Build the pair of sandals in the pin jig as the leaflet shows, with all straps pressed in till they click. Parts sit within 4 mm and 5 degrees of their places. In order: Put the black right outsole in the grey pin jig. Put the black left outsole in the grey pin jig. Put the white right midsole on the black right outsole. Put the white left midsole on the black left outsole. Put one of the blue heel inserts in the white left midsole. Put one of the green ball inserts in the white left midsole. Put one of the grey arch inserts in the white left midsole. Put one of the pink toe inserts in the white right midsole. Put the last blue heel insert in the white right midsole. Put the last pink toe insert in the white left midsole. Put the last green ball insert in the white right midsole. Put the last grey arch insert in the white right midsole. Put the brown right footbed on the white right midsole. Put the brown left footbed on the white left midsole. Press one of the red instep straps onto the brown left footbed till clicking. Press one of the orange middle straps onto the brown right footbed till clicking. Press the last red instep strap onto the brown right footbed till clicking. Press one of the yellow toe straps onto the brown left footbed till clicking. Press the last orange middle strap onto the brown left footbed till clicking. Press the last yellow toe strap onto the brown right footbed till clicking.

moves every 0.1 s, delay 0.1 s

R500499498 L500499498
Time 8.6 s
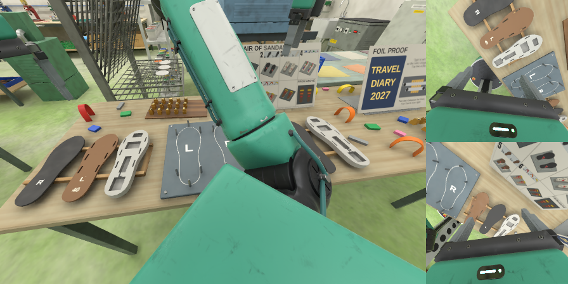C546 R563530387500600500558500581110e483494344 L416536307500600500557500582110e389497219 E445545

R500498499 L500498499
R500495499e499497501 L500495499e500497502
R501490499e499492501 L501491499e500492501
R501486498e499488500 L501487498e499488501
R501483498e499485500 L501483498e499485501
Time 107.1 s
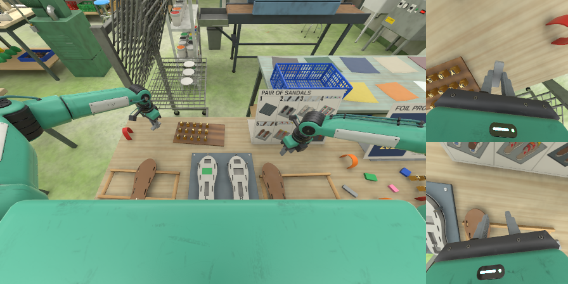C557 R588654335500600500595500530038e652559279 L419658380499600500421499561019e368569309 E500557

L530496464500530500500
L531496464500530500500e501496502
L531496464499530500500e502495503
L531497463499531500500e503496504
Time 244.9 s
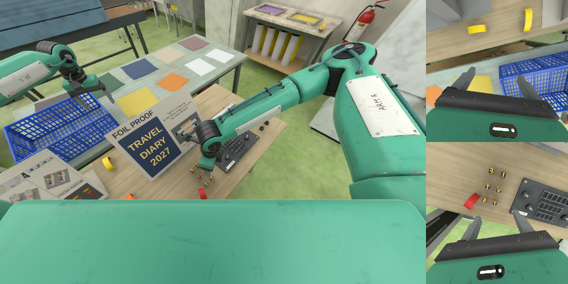C557 R496639310501600500522500597074e578550336 L369615376500600500409500460098e349556285 E500557

R484508467500468501500e468506503
R486511468500470501500e468507502
R488515470500473500500
R492522479500481500500
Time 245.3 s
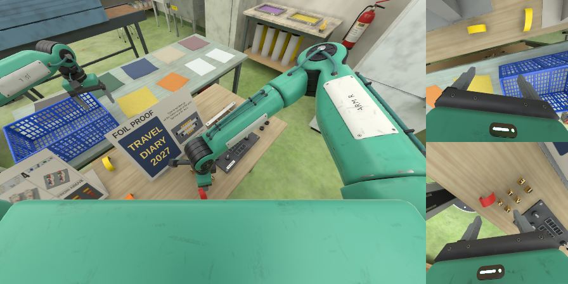C557 R489643297500600500478500597074e564551337 L370614377500600500409500460098e349556285 E500557

R495526488500489500500
R499523494
R500515498500499501500
R501508499
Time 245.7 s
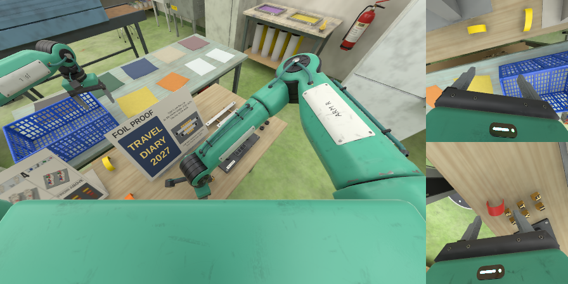C557 R487652291501600500459500591074e556558337 L370614377500600500409500460098e349556285 E500557

R501502499500500500500
hold
hold
hold
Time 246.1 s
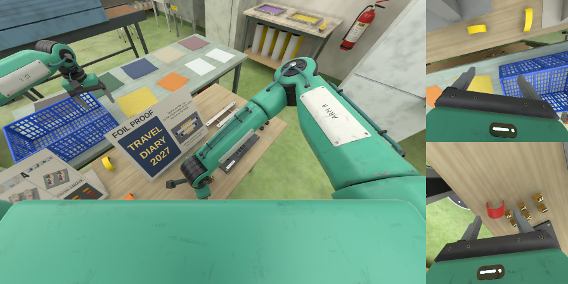C557 R486655291500600500459500591074e556559337 L370614377500600500408500460098e349556285 E500557

hold
hold
R502506498500502500500
R502514496500504500500
R502521496500504500500
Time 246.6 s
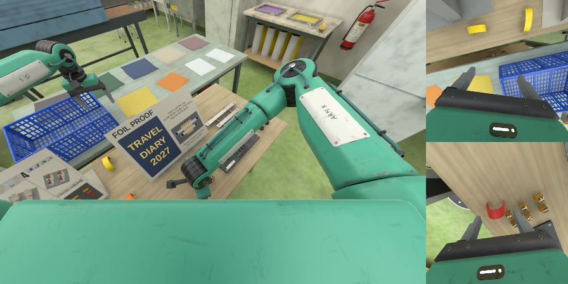C557 R487656290501600500461500592074e556560337 L370614377500600500409500460098e349556285 E500557

R501525498500503500500
R501526498
R501523499
R501517499
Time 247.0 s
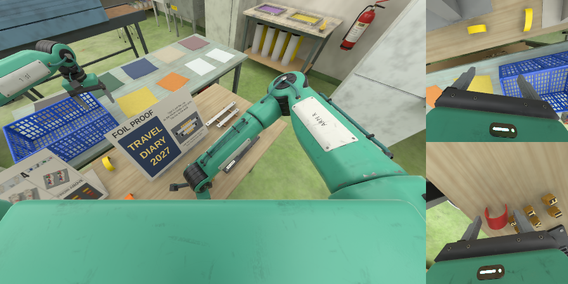C557 R487667290501600500464501593074e555568336 L370614377500600500409500460098e349556285 E500557

R501511499
hold
hold
R501499499500500501471
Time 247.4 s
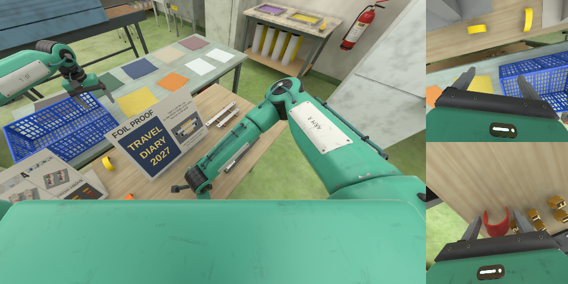C557 R487671290501600500464501593074e554572336 L370614377500600500409500460098e349556285 E500557

hold
hold
hold
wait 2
R501489499e499490501 L501489499
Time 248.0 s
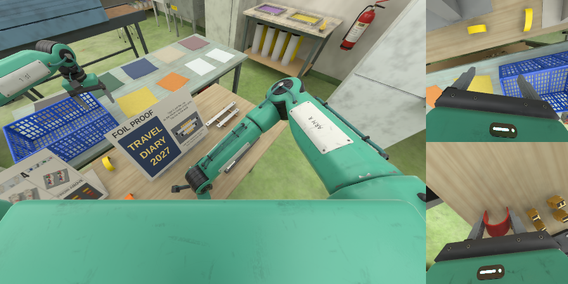C557 R487671290500600500464500593054e555572336 L370614377500600500409500460098e349556285 E500557

R502477501500503500500 L503482498
R508468507500511500500 L508484497498498499500
R515467514500520500500 L514495494496496498500
R520471520500528500500 L523513493494494497500
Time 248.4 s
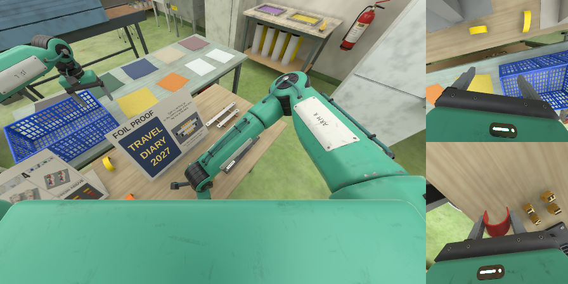C557 R488664291500600500470500595054e558567337 L371610376500600499409500459098e349555286 E500557

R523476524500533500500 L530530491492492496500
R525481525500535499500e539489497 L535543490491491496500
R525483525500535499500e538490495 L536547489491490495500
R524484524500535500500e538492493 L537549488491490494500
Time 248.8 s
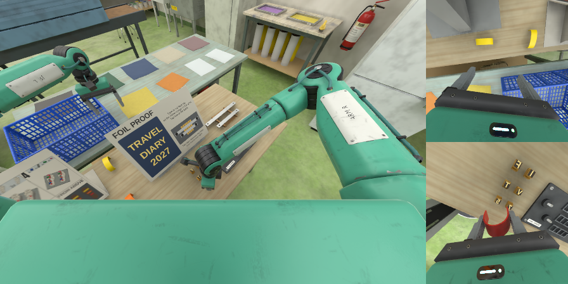C557 R497653301500600500515500599054e574561337 L382621373506599489414500449098e351559290 E500557

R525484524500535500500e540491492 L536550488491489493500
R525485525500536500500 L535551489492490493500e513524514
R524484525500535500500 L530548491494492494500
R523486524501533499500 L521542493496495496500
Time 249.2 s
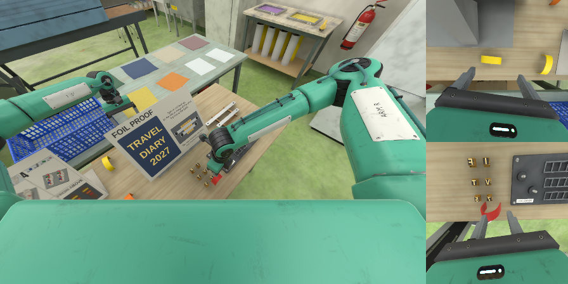C557 R507646311500600499562501578045e591557333 L396642369518596478423500437098e356568295 E500557

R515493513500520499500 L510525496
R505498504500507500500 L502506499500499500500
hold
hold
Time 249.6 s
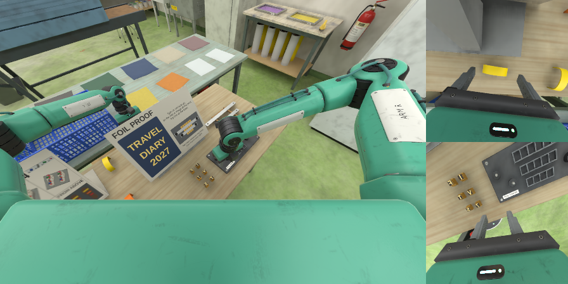C557 R512643318500600500583500555045e599556330 L402654367522594475426500433098e358573297 E500557

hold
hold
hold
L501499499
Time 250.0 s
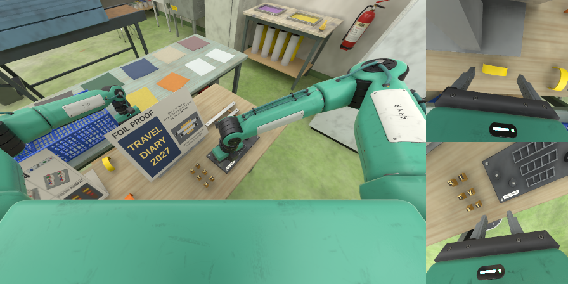C557 R513643318500600500583500555045e599556330 L401654367522594475426500433098e359573297 E500557

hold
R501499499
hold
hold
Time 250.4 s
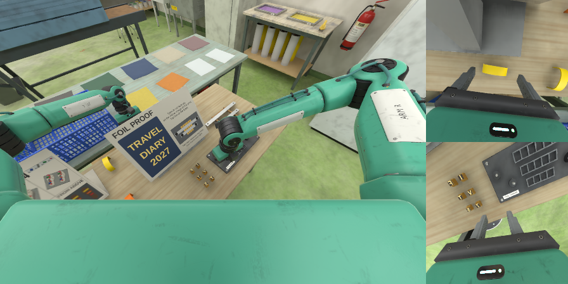C557 R513643318500600500583500556045e599556330 L402654367522594475426500433098e359573297 E500557

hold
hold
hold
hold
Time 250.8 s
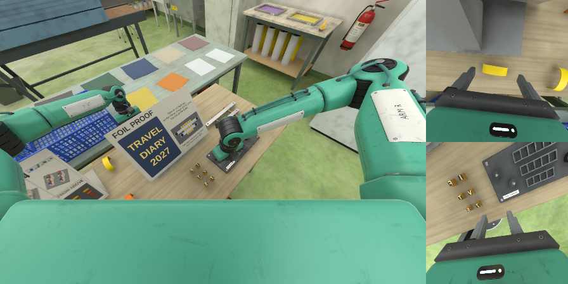C557 R513643318500600500583500556045e599556330 L401654367522594475426500433098e359573297 E500557

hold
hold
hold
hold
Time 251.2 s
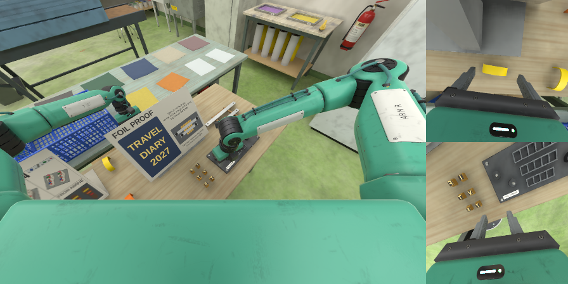C557 R513643318500600500583500556045e599556330 L402654367522594475426500433098e359573297 E500557

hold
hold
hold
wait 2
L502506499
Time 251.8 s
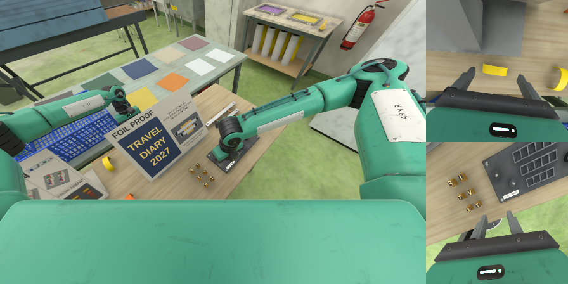C557 R513643318500600500583500556045e599556330 L402654367522594475426500433098e359573297 E500557

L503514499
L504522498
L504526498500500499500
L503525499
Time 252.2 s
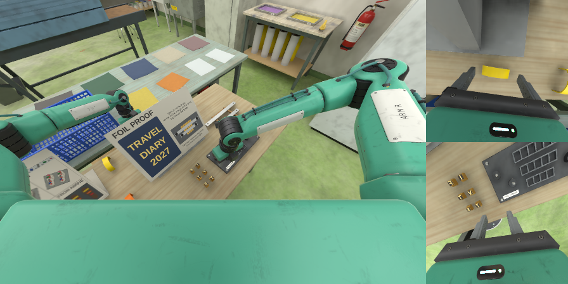C557 R513643318500600500583500556045e599556330 L402661367522594475426500433098e360576298 E500557

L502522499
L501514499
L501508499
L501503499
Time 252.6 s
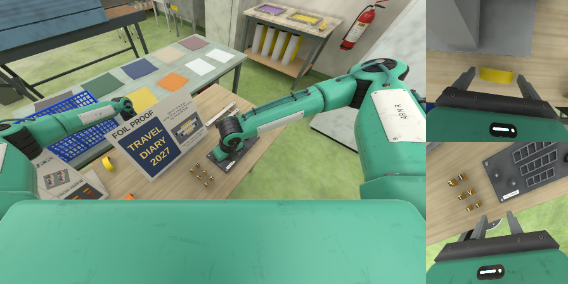C557 R513643318500600500583500556045e599556330 L403670367523594475426500433098e363580299 E500557

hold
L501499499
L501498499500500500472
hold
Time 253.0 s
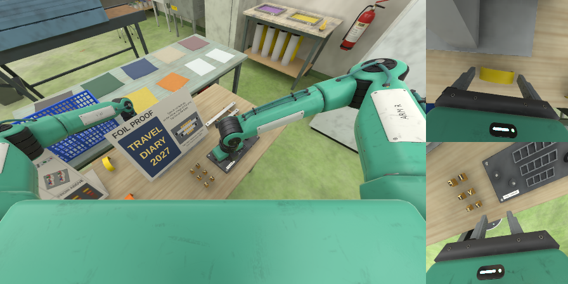C557 R513643318500600500583500556045e599556330 L403671367523594475426500433097e363581300 E500557

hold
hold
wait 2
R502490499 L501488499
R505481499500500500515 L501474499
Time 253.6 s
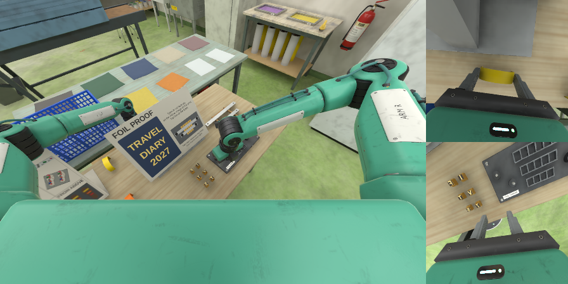C557 R513643318500600500583500556045e599556330 L403671367523594475426500433078e363581300 E500557

R519478499500498500500 L501455499
R535483499500496500523 L500441498
R553491499500494500500e552489471 L500432498500501501500
R564499499500492500500e561491461 L500430496500502501500
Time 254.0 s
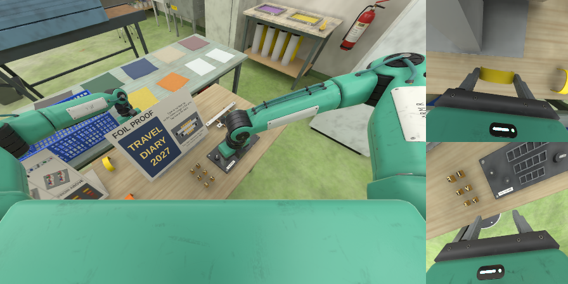C557 R520636318500600500582500558074e608551326 L403654367523594475426501433078e359574297 E500557

R569505500500491500500e561497453 L499428495500504500500
R568509499500492500500e558499448 L498429493500505500500
R568511499501492500500 L495430491500507501500
R568511500501491500500 L493432488500509501500
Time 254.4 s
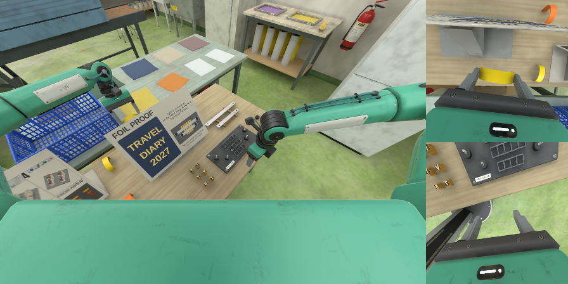C557 R547637318500600499574501567074e633549307 L402625365521594475423501437078e354563293 E500557

R568512500500491499500 L490436483501513501500
R568513500500492499500e535512436 L488443478501517501500
R565515499500492499500e528513438 L485462474502520501500e492485487
R563518499500492499500e521511445 L485479472503524501500
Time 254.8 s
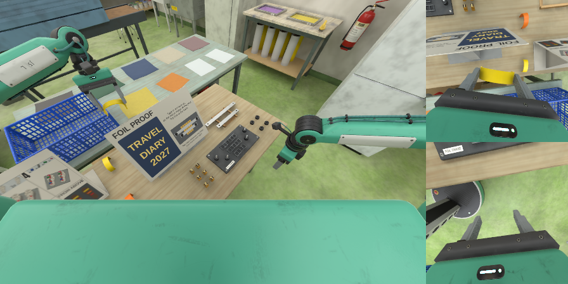C557 R575643319499600500565500576074e652552280 L398599359515595473413500452078e350554289 E500557

R551520500500494499500e511507462 L495492473504528502500
R537521500500495500500e505509476 L508498476504532501500
R522519501 L521500481504534501500
R512515500501499499500 L530500484504534500500
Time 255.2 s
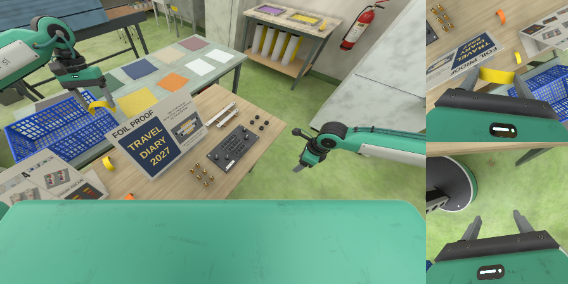C557 R597651319499600499558501582074e659556261 L396593349502597475401500490078e347551283 E500557

R503507500 L536500487504533499500
L538500489504532498500
R499499499500500500500 L541500490504531497500
L543499491504531497500
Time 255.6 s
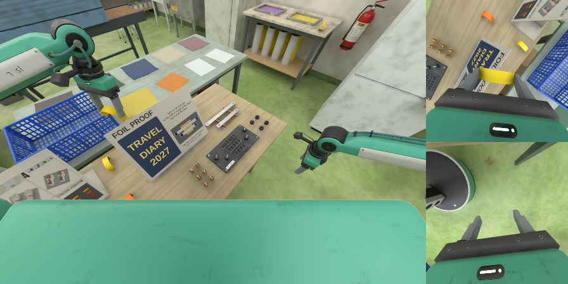C557 R600655319500600500557500582074e659557260 L410593343492598483407499538078e349552287 E500557

L542499492504531497500e513498521
L542500492503531496500e514497521
L543500491503531496500
L543501490502531496500
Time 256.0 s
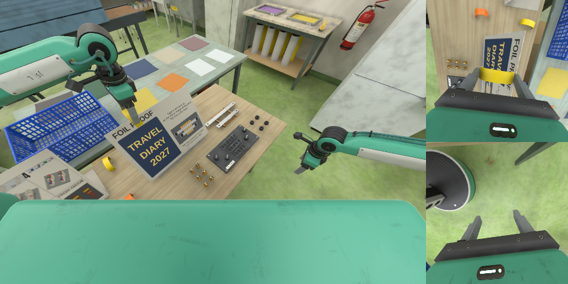C557 R600655319500600500557500582074e658557260 L428594340491599492434500575078e354551295 E500557

L544504491502531495500
L543511491501531495500
L539522491501528495500
L535534491501525496500
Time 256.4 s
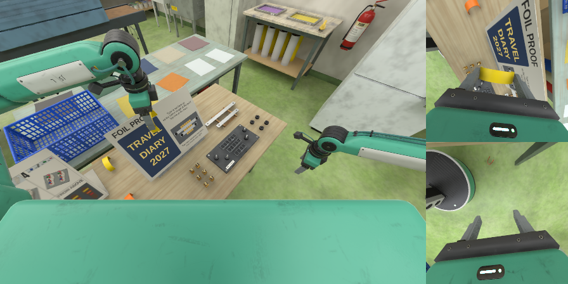C557 R600655319500600500557500582074e658557260 L446596336494600499474500597078e362552306 E500557

L527547493500520497500e515523514
L520555495500515497500e512525509
L511553496500509498500
L505544497500504499500
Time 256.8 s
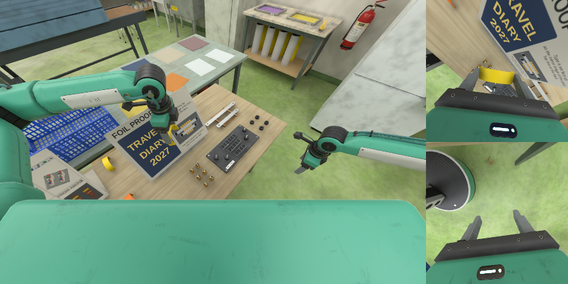C557 R600655319500600500557500582074e658557260 L459615334498600500505500600078e369562312 E500557

L501531498
L500519499
L499509499
hold
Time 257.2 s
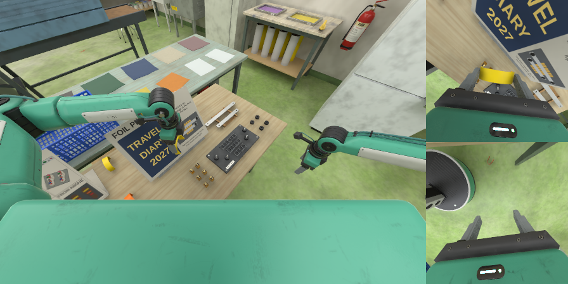C557 R600655319500600500557500582074e658557260 L461629333499600500509500600078e370569312 E500557

hold
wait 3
R498499499 L498499499
R497499499 L497500499
hold
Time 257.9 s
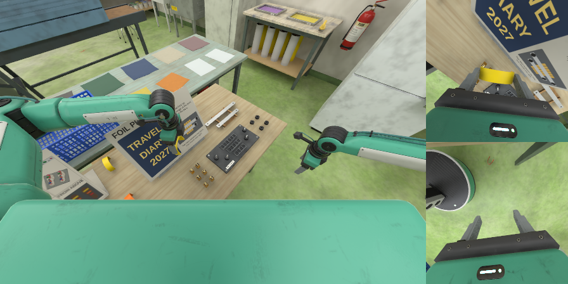C557 R599655319500600500557500582074e658557260 L460630333499600500508500600078e370569312 E500557

hold
L499499499
hold
E491499
E470496
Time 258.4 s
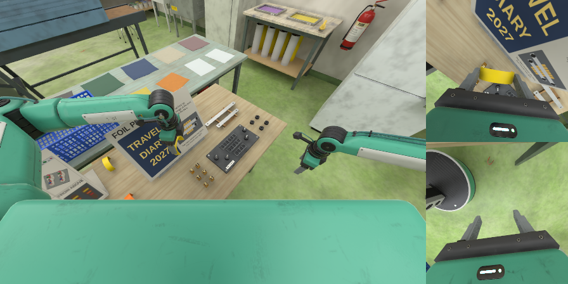C557 R599655319500600500557500582074e658557261 L460630333499600500508500600078e370569311 E500557

E440492
E408488
E379484
E357481
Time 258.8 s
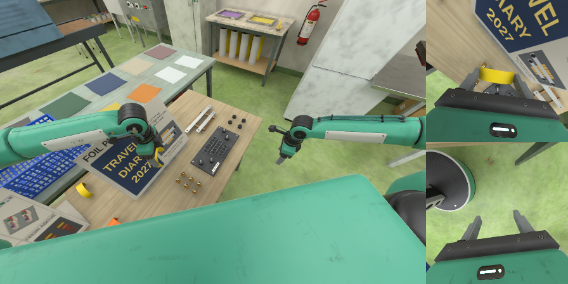C555 R574656341500600500534500594074e646558300 L435630320499600500483500598078e354570275 E485555

E343479
E339479
E345480
E360482
